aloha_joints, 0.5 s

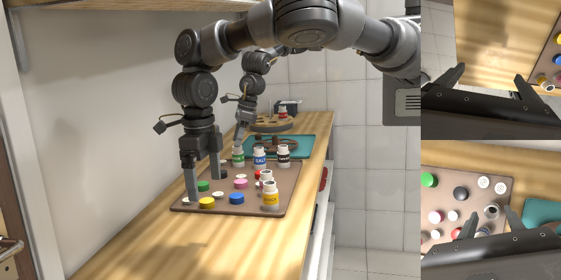R joints 98 10 -110 85 -60 -7 141, 621 -49 104, 31 14 -94, 42 -91 0, 58. L joints 130 59 -142 93 -73 19 117, 480 540 181, 0 0 -100, 0 -100 0, 110. Torso joints 764. Base. Camera 121 1273 504, 40 -88 -27, -92 -39 -10
[2.275, 1.027, -2.481, 1.615, -1.274, 0.329, 2.048, 1.00, 1.703, 0.174, -1.911, 1.492, -1.045, -0.117, 2.457, 0.53, 0.764, 0.000, 0.000, 0.000]

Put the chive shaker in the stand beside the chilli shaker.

[2.271, 1.029, -2.482, 1.617, -1.269, 0.325, 2.049, 1.00, 1.634, 0.163, -1.955, 1.457, -0.980, -0.163, 2.426, 0.53, 0.766, 0.000, 0.000, 0.000]
